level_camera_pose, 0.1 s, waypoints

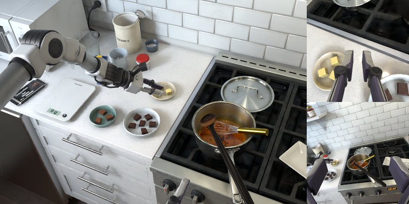R 64 558 321, 37 7 92, 90 22 -38, 96. L -49 950 1006, 82 56 14, 2 21 -98, 15. Camera 1976, -5 71 70, 100 7 0
R516640330537507592590522462096 L488737501582556514502521402015

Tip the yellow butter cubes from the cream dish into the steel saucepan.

L487750508577559523508527404015
